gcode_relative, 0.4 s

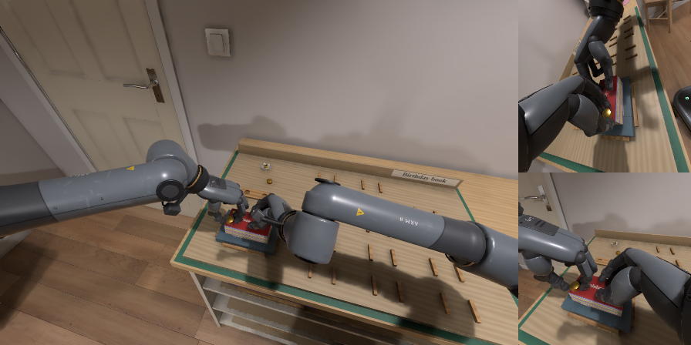R 457 25 93, 14 60 -79, 97 -23 0, 14, tips 17 32 124, 25 62 124, 6 62 124, -13 40 66. L 462 91 89, -1 1 -100, -25 97 2, 21, tips 17 -28 124, 25 -66 125, 6 -65 125, -13 -40 65. Base. Camera 132 3 560, 73 2 -68, 3 -100 0

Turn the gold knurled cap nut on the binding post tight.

T1 G91 G1 X0.0 Y0.0 Z0.0 A0.0 B0.0 C0.0 S14.9
T2 G91 G1 X-0.4 Y-2.1 Z0.7 A-0.4 B-0.1 C32.0 S0.0
T2 M100 (thumb) -1.2 -1.7 0.1
T2 M100 (index) 0.0 8.2 0.2
T2 M100 (middle) 0.0 7.7 0.1
T2 M100 (ring) 0.1 -0.5 1.4
